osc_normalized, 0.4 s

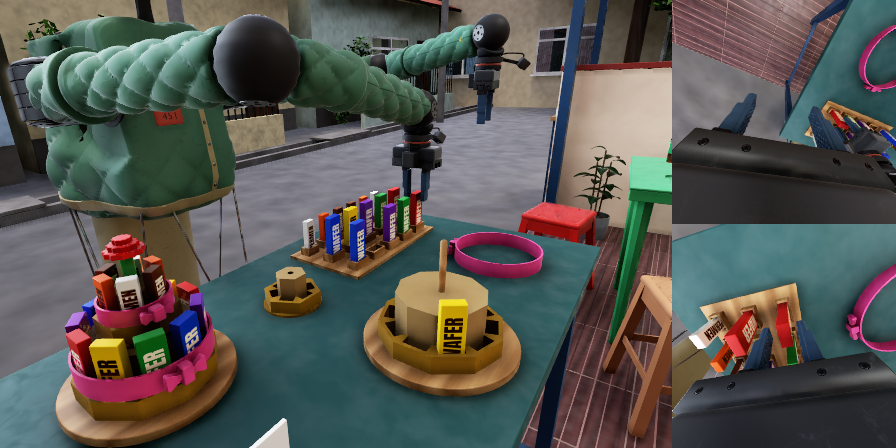R 633 303 101, 0 0 -100, 100 -4 0, 35. L 716 540 267, 0 0 -100, 12 -99 0, 74. Base. Camera 1057 -616 391, -56 76 -34, 81 58 -4

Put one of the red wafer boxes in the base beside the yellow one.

[0.002, 0.003, -0.004, 0.010, 0.008, 0.000, 0.78, 0.000, 0.000, 0.000, 0.000, 0.000, 0.000, -0.35, 0.000, 0.000, 0.000]
